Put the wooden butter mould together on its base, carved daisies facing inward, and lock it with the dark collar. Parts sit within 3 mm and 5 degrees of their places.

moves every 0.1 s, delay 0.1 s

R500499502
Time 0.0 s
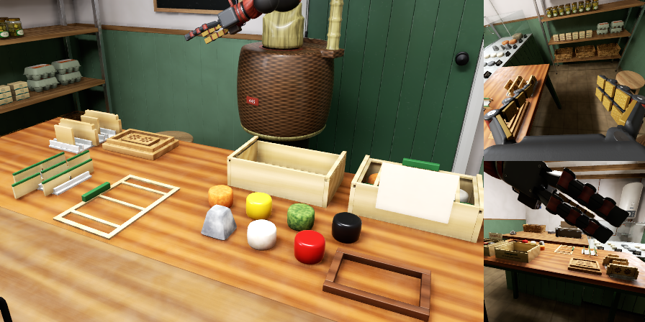C524 R459548617415546525533511594132e539438665

B502503500
B507511500
B513522500
B520532500
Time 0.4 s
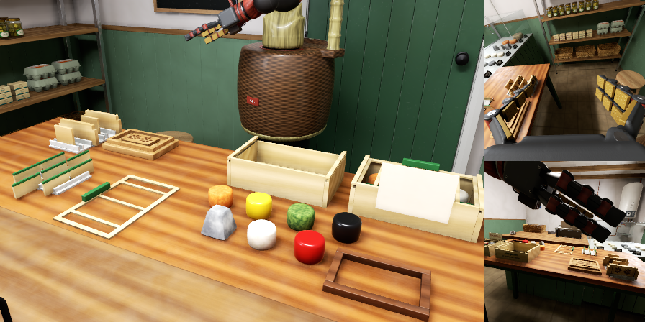C524 R459548615415546524533512594132e539438663

B526541500
R501499496 B530548499
B533553499
B534556500
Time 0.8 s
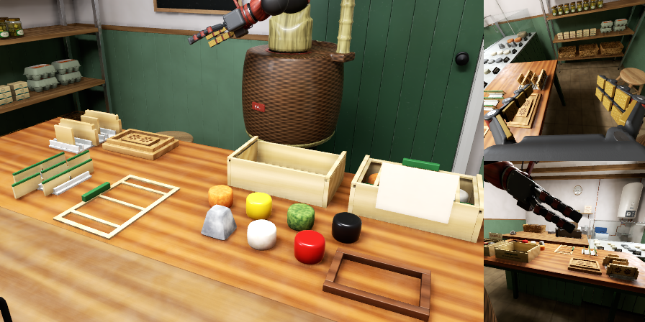C524 R464548594415546525533511594132e544438645

B534556500
B533553500
B531549500
B526542500
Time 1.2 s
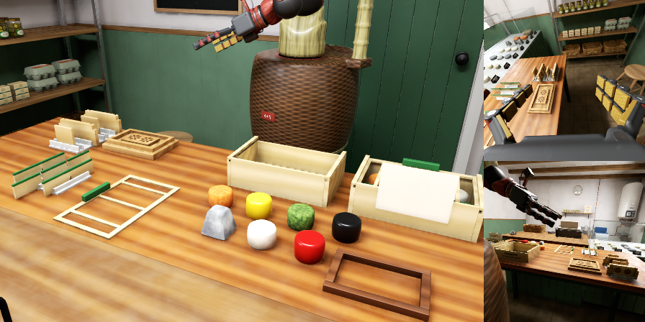C524 R472548567415546525533511594132e551438619

B521533499
B514523499
B508512500
hold
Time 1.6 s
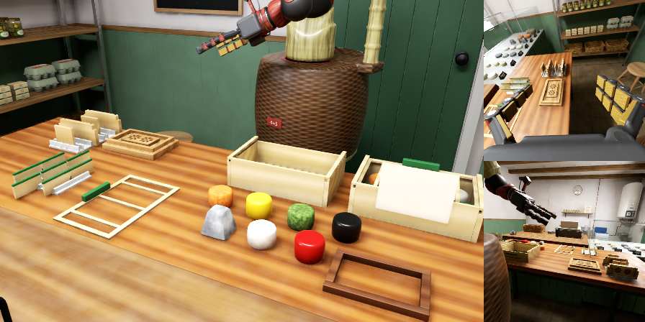C524 R475548553415546525534511594132e555438603

hold
hold
hold
R500499499500500500460
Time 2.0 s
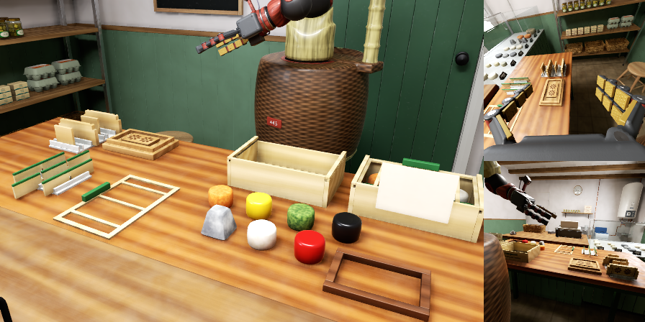C524 R475548554415546525534511594132e555438601

R497500501500500499460
R493501504500500499460
R485503506499500498500
R476506508499501497500
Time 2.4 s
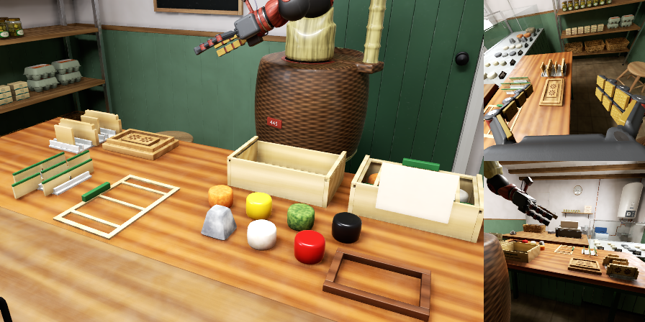C524 R473548553415547525534511594129e555438601

R467509510499501495460
R460512511499501494460
R455513512499501493460
R453514514499501493460
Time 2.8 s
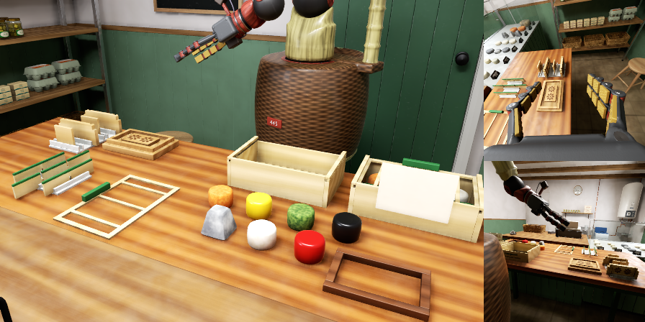C524 R458553557420554526536509593097e553438597

R451514514498501493460
R451514514498501493460
R451513514499501493460
R451514514499501493500
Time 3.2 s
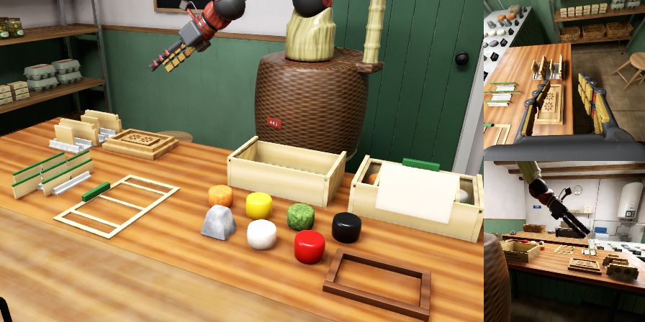C524 R437560562427562527539507592060e543439590

R450514514498501493500
R450514514498501493500
R451514513498501493500
R451514513498501493500
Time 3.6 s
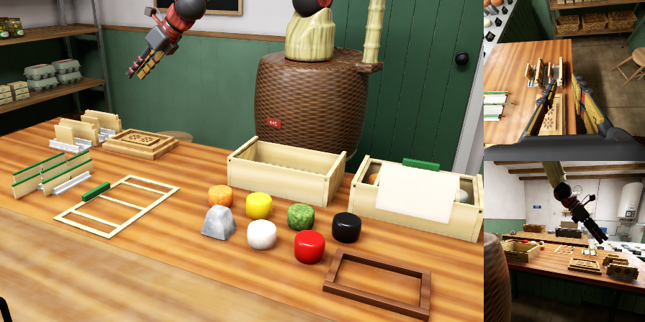C524 R415566567435571527541504591034e526441584

R452514513498501493500
R454516512498501493500
R459519510499500494500
R466522509499500496500
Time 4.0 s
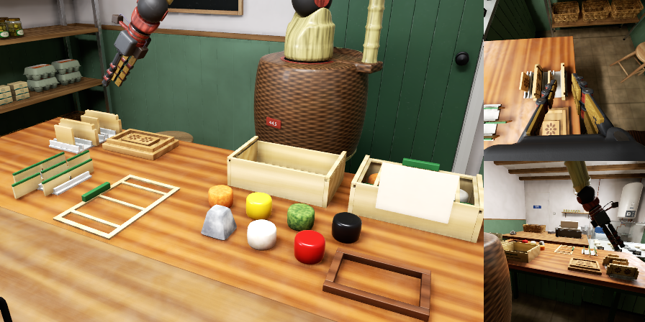C524 R395573572443578526543501590034e506444581

R475526507499500497500
R484528505
R492525502500500499500
R499520500
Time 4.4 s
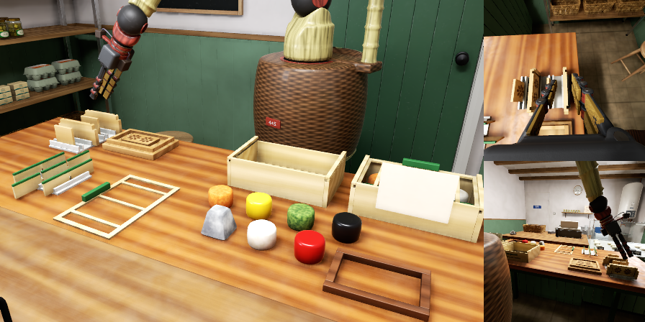C524 R385585575447581526543500590034e491452580

R501512499
R502507500
R501502500
hold
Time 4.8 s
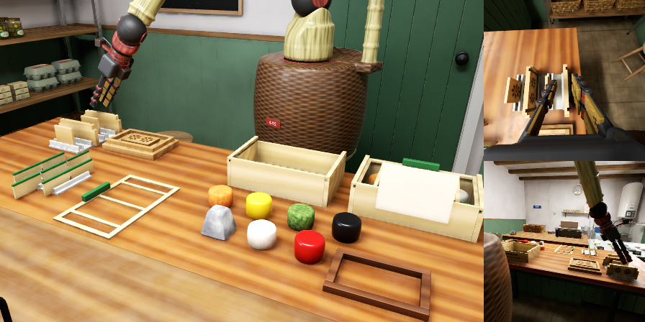C524 R384590575447581526543500590034e488457579

hold
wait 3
R503496500
hold
hold
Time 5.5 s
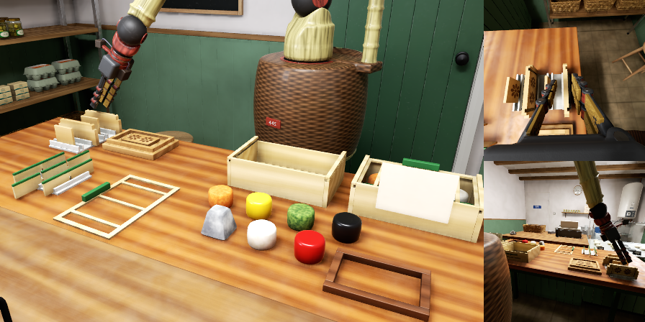C524 R384591575447581526543500590034e488457579

hold
hold
R500501502
R499506504500500501500
R500514503
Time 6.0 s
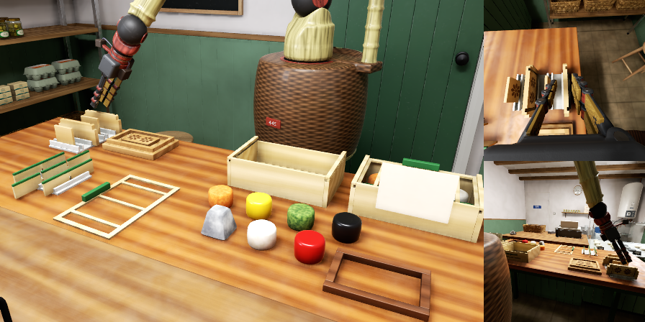C524 R384591575447581526543500590034e488457579

R501519501
R501521500
R502521500
R502516500
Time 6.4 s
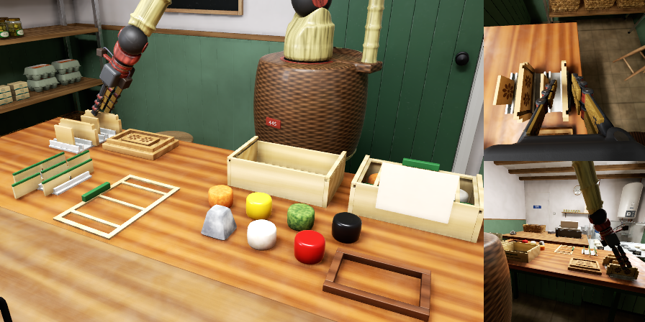C524 R384599576447581526543500590034e486463579

R502509500
hold
hold
hold
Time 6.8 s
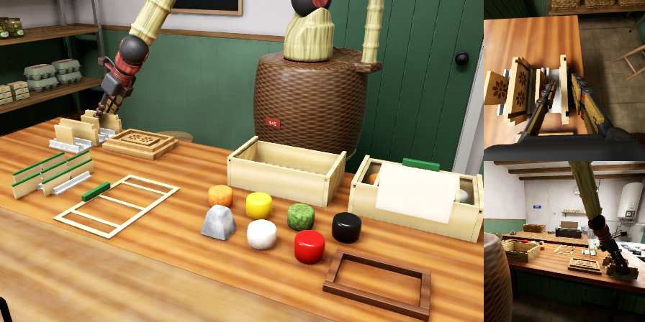C524 R384604576447581526543500590034e485468578

R502499500500500500466
R501499500
hold
hold
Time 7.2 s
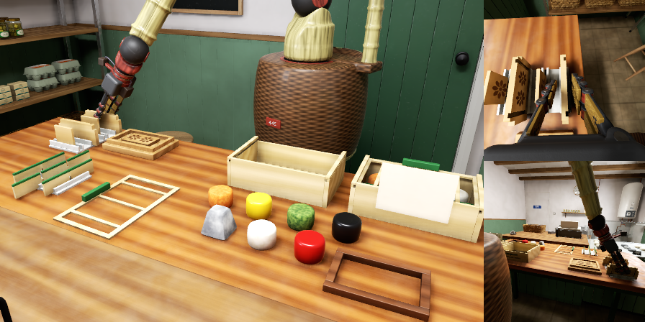C524 R384604576447581526543500590034e485468578

hold
hold
hold
hold
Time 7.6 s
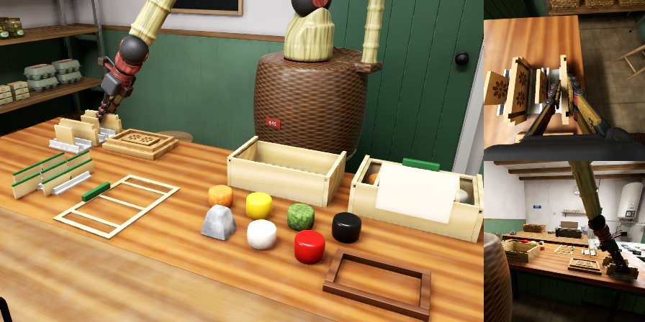C524 R384604576447581526543500590012e485468578

hold
hold
hold
hold
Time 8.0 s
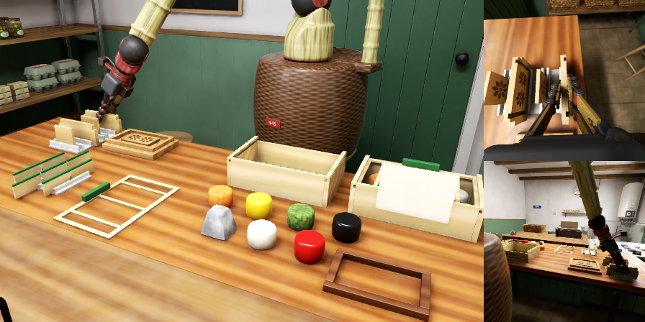C524 R384604576447581526543500590011e485468578

R502492500
R502485500
R502473498
R505465496
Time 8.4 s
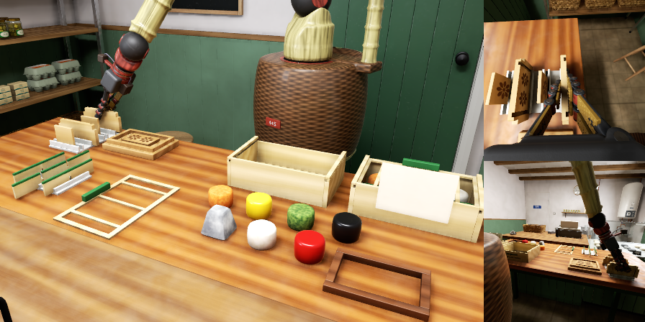C524 R384601576447581526543500590011e486466579

R509460490
R515462485500500499500
R522472477
R527483470499500499500
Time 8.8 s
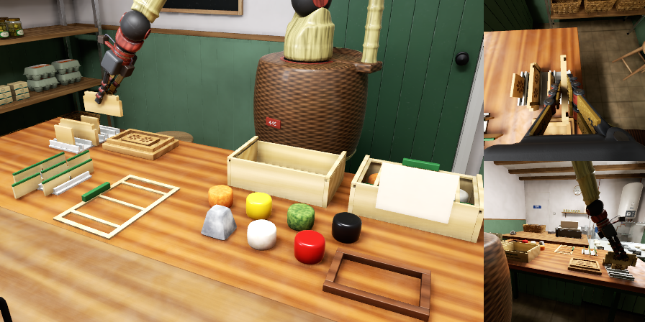C524 R388586571447581525543500590011e491454578

R533493464499500499500
R536496460499500498500
R538498459
R537499459500500498500
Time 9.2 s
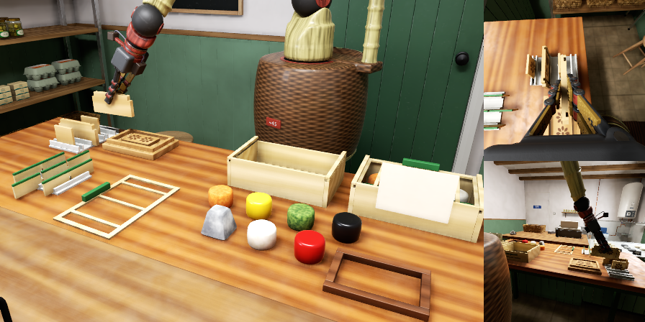C524 R402583556448582524543500590011e499449572

R534501463
R530504467499500498500
R523510474
R517516481
